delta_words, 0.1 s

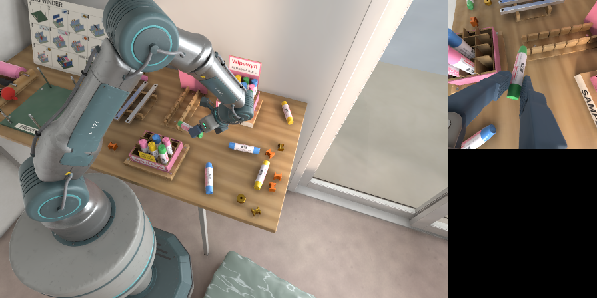R -75 748 637, -55 78 28, 68 23 70, 22. Base. Camera 827, 2 80 59, 100 -2 0

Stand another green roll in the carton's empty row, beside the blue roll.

R left 21 up 20 near 3 tipnear 12 ccw 1 tipright 1 close 2 B500500500
